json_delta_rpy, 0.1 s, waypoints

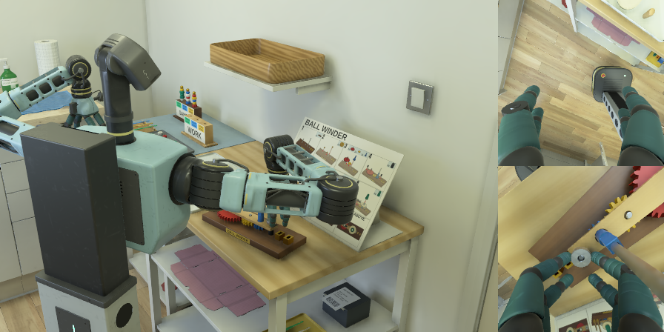R 398 -245 874, 1 0 -100, 83 55 0, 25, tips 18 -20 131, 19 21 132, -19 19 131, -19 -20 131. L 302 370 1046, 0 0 -100, 0 -100 0, 112, tips 19 66 131, 19 -66 131, -19 -66 131, -19 66 131. Base. Camera -819 -806 1620, 81 43 -40, 47 -88 0

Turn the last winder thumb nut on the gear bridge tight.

{"right": {"position": {"x": -11.5, "y": -3.9, "z": 0.0}, "rotation": {"roll": -0.1, "pitch": 0.0, "yaw": -38.7}, "grip": 0.05, "thumb": {"thumb_x": -0.1, "thumb_y": 22.8, "thumb_z": -10.9}, "index": {"index_x": 0.0, "index_y": -33.7, "index_z": -18.4}, "middle": {"middle_x": 0.0, "middle_y": -31.9, "middle_z": -17.7}, "ring": {"ring_x": 0.0, "ring_y": 31.7, "ring_z": -16.6}}, "left": {"position": {"x": 0.2, "y": 0.3, "z": -0.2}}, "base": {"forward": -0.3, "left": -0.6, "turn_left": 0.0}}
